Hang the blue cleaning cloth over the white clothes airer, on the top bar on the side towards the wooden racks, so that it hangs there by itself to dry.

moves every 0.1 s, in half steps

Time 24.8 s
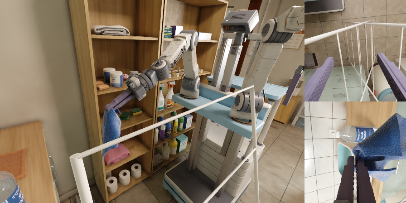C525 R464562360430547447538588527004e545505452 L613545342500600500562500421080e626490413

R553386416486454517500
R559384417484456517500
R560386425482456517500
R549410443485466511500
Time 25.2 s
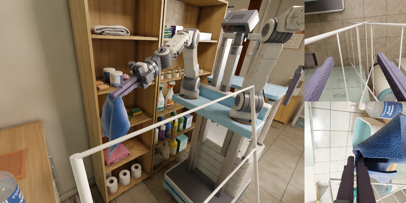C525 R474543347442536427523593527004e548503454 L613545342500600500562500421080e626490413

R535440463490476508500
R524460477493486505500
R518468482495490505500
R516472483495490503500
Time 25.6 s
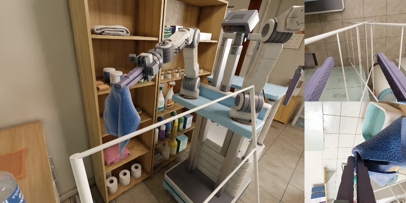C525 R479535342450530419517595525004e548502455 L613545342500600500562500421080e626490413

R516474485495490503500
R516472485495490505500
R516470485493490505500
R520468482493488505500
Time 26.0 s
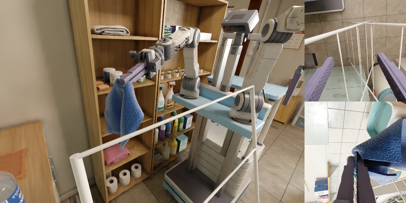C525 R482531339454527416514596524004e548502455 L613545342500600500562500421080e626490413

R539448472488480508500
R564420461484470509500
R586398455479462510500
R596394456477456509500
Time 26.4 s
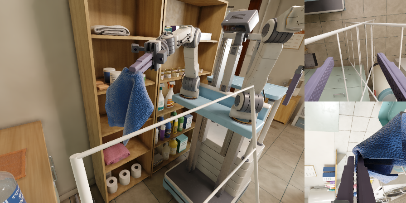C525 R490520334465519408507598518004e549502456 L613545342500600500562500421080e626490413

R603398459478454507500
R608402466478452505500
R612408474481452504500
R616416483481452502500
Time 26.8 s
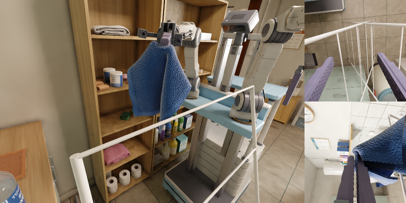C525 R508504328490507401501600507004e550501455 L613545342500600500562500421080e626490413

R619426491484452500500
R621434498486450499500
R621444506490450500500
R620454514494450499500
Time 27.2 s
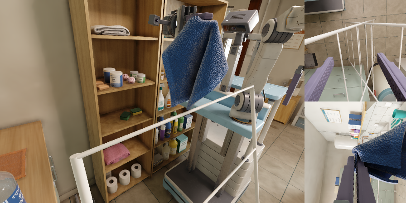C525 R528492327518499402500600499004e550502454 L613545342500600500562500421080e626490413

R614464521496452499500
R607474526498454500500
R598486530500456502500
R591494532500460502500
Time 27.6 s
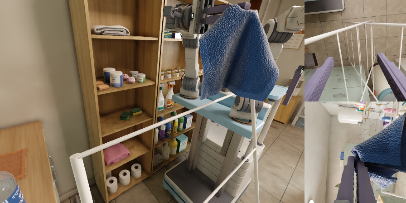C525 R546488331543498410501600498004e551502453 L613545342500600500562500421080e626490413

R580516536502462502500
R568540535502466502500
R546572533502474502500
R523594528502484500500
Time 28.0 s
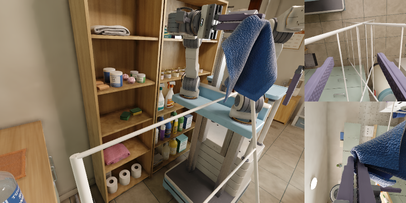C525 R558493336560499420500600499004e551502453 L613545342500600500562500421080e626490413

R505606524
R491610523
R485606523
R480596526
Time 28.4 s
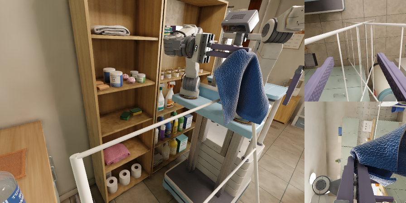C525 R558510340562499422501600500004e551501455 L613545342500600500562500421080e626490413

R477584532
R471576537
R469570540502500502500
R469570540505500505500
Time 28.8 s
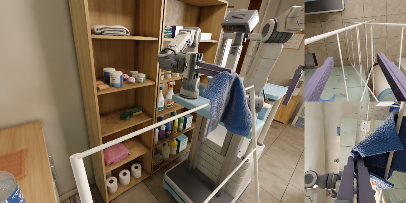C525 R553524346562500422500600500004e549501456 L613545342500600500562500421080e626490413

R472570535508500508500
R477570530510500508500
R482570525514500511500
R483568521516500512500
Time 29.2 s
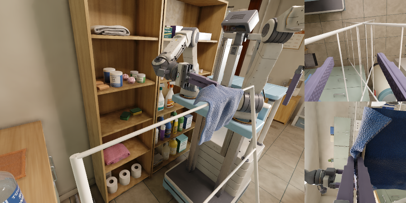C525 R549535351562506422496600505004e547501457 L613545342500600500562500421080e626490413

R486562517516498512500
R489552514512498511500
R494534509508500508500
hold
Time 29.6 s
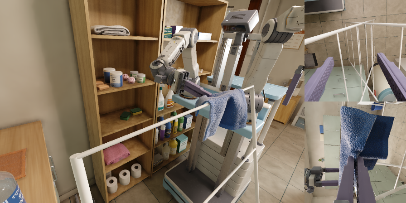C525 R547544354562516423490599512004e546502457 L613545342500600500562500421080e626490413

R500504502
hold
hold
hold
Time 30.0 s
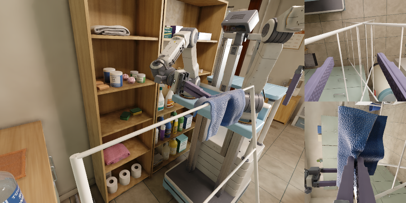C525 R547545354561517423490599513004e546502457 L613545342500600500562500421080e626490413

hold
hold
hold
hold
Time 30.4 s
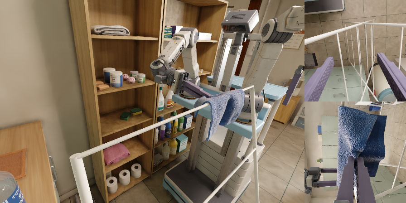C525 R547545354561517423490599513004e546502457 L613545342500600500562500421080e626490413

hold
hold
hold
hold
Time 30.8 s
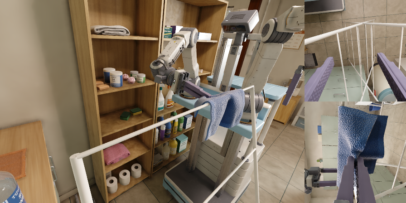C525 R547545354561517423490599513004e546502457 L613545342500600500562500421080e626490413

hold
hold
R500500500500500500540
R500500500500500500540
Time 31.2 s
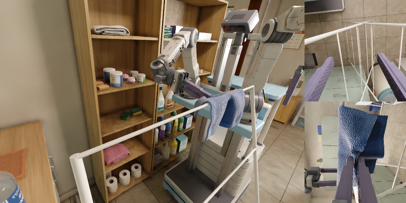C525 R547545354561517423490599513022e546502457 L613545342500600500562500421080e626490413

R500500500500500500534
hold
hold
hold
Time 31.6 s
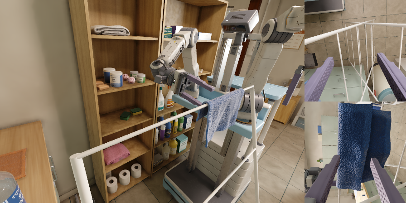C525 R547545354561517423490599513056e546502457 L613545342500600500562500421080e626490413

R500508502502500500500
R497522505505500503500
R492542508509502506500
R487558513512504511500
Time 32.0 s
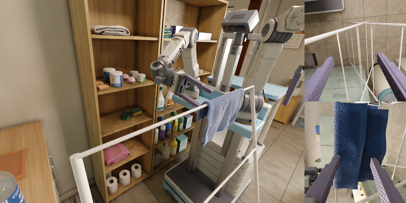C525 R546548355561519423488598516056e545502457 L613545342500600500562500421080e626490413

R481566522514506511500
R472564535514508511500
R458552550512510509500
R444534568509512506500
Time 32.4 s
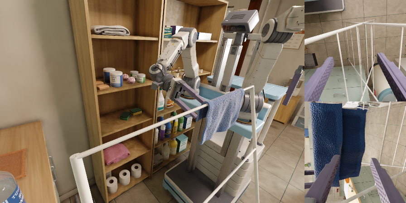C525 R542558359556529422483596523056e545502459 L613545342500600500562500421080e626490413

R436518578505512503500
R433508580502512500500
R441506571500510500500
R453504557500508500500
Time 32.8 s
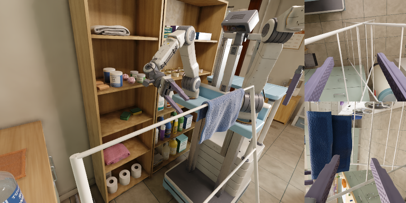C525 R531561372550531419484595526056e543499465 L613545342500600500562500421080e626490413

R469502540
R483500523
hold
hold
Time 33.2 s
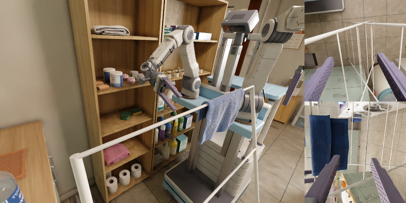C525 R527561377548531418484595527056e542499468 L613545342500600500562500421080e626490413

R500500500
hold
hold
hold
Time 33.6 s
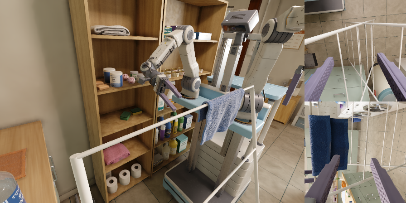C525 R527561377548531418484595527056e542499468 L613545342500600500562500421080e626490413

hold
hold
R492514500503504503460
R484530500507508504460
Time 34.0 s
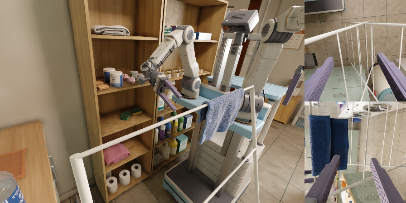C525 R527561377548531418484595527041e542499468 L613545342500600500562500421080e626490413

R473554500511512506460
R465570502516514510500
R456592505522516513500
R447608507525520516500
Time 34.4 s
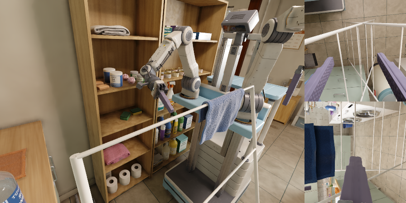C525 R522572377540540418482592536000e540500466 L613545342500600500562500421080e626490413

R442624514529522517500
R438632523533522519500
R437636533536522520500
R440636542538520523500
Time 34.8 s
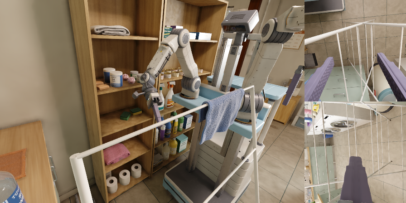C525 R512593380526557422479582553000e535504463 L613545342500600500562500421080e626490413

R443636553538520523500
R445632562540518523500
R448628570540516523500
R450624577542514522500
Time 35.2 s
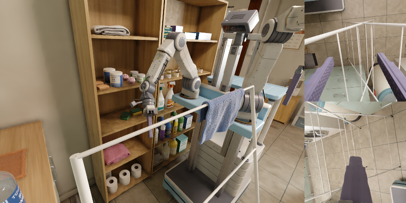C525 R503615390510575435476565572000e530508459 L613545342500600500562500421080e626490413

R454620586544512522500
R455614592544510522500
R460606598546508524500
R463598602546506522500
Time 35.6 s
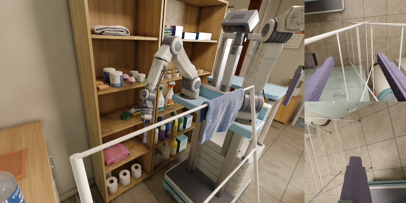C525 R495634404496589455474542587000e526513455 L613545342500600500562500421080e626490413

R469590606546504522500
R470580608544502522500
R474570607545502520500
R477560604541500519500
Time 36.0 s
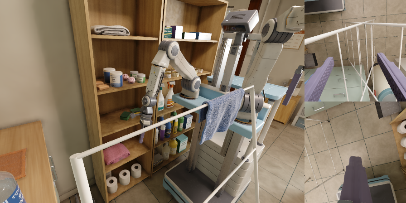C525 R490648422484597480472515595000e522519452 L613545342500600500562500421080e626490413

R480552602541498517500
R481546606543498518500
R482540611545496518500
R485534613547494519500
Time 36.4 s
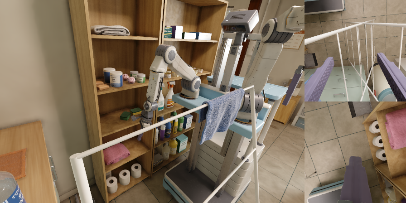C525 R486656439474597503470489595000e518524450 L613545342500600500562500421080e626490413

R486526612547492519500
R486518610547492519500
R487510606546492516500
R487504604546490516500
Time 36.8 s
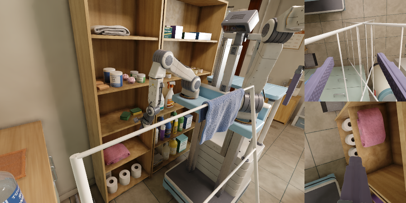C525 R484660457464589526469462587000e515531447 L613545342500600500562500421080e626490413

R489496598546488516500
R490490594548488515500
R491484588548486515500
R490478584546486514500
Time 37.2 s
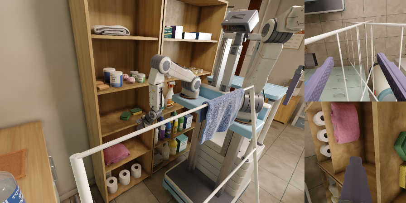C525 R482659473454576545467438572000e512537445 L613545342500600500562500421080e626490413

R491472578546484514500
R492468572546484512500
R488470571544484512500
R482476574543484511500
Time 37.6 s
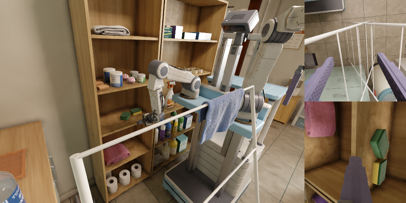C525 R480655485444559558467420550000e510544443 L613545342500600500562500421080e626490413

R472492580535488510500
R463510582525490506500
R460524581
R459532575506496501500
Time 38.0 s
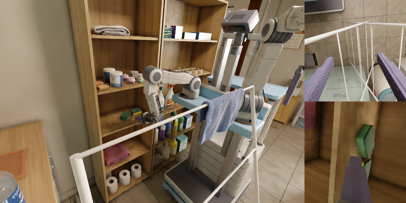C525 R475655499438547563468412534000e501553451 L613545342500600500562500421080e626490413

R463532564
R470530551
R480520535502500502500
R490512518
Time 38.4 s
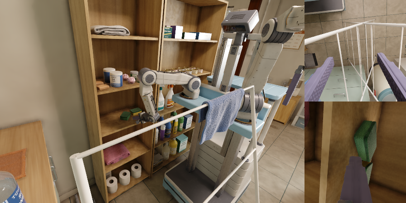C525 R469660508438546563468411533000e494559462 L613545342500600500562500421080e626490413

hold
R500500502500500500500
hold
hold
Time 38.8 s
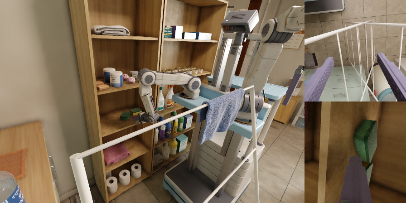C525 R469660509437545563469411532000e494560463 L613545342500600500562500421080e626490413

R487502501
R472504504
R458504505
R454504504500502498500
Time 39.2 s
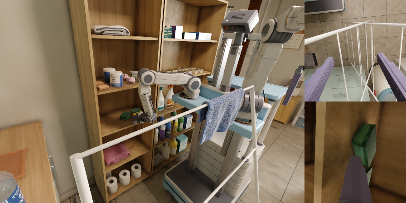C525 R464661510437545564468411532000e493560465 L613545342500600500562500421080e626490413

R458502503
R464502504
R469500503
R471500502
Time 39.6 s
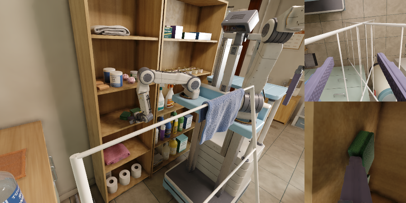C525 R458661510438546564468411532000e492559467 L613545342500600500562500421080e626490413

R471500502
R472500504
R472500504
R472500506
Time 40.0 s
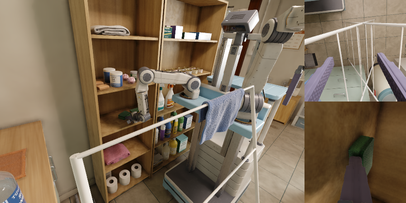C525 R454661511438546564468411532000e492559469 L613545342500600500562500421080e626490413

R472500506
R472500508
R472500508
R476500505
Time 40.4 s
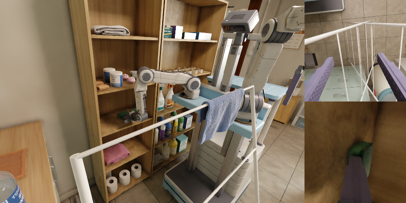C525 R449661512438546564468411532000e491559471 L613545342500600500562500421080e626490413

R492494492
R512486474
R533472452
R546462432
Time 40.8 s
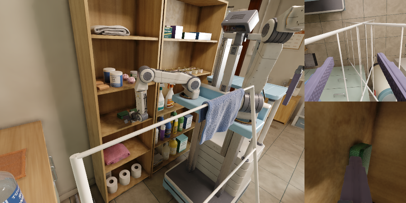C525 R451659507438546564468411532000e492557469 L613545342500600500562500421080e626490413

R552452413
R551446399
R549442388
R547442381500500500540
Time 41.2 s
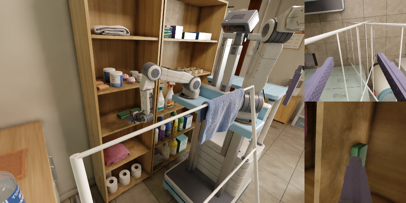C525 R459650491438546564468411532000e501549454 L613545342500600500562500421080e626490413

R544448375500500500540
R543454370500500500540
R536464375500500500517
R531472386
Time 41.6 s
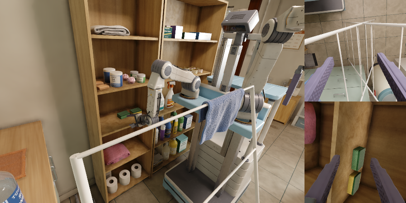C525 R466642470438545564468411532056e514541440 L613545342500600500562500421080e626490414

R525480407
R517486430
R511492457
R504496480
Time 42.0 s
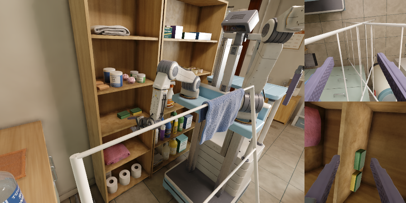C525 R469640459438546564468411532056e521540433 L613545342500600500562500421080e626490414

hold
hold
hold
hold
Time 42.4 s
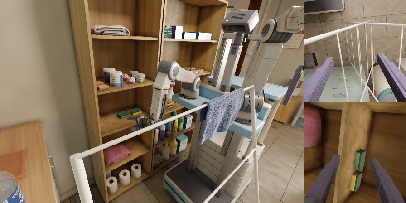C525 R469640458438546564468411532056e522540433 L613545342500600500562500421080e626490413

hold
hold
hold
hold
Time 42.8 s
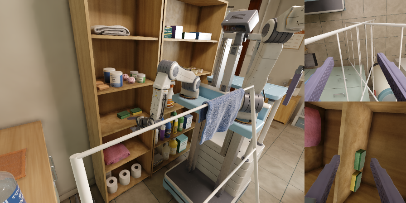C525 R469640458438546564468411532056e522540433 L613545342500600500562500421080e626490413

done
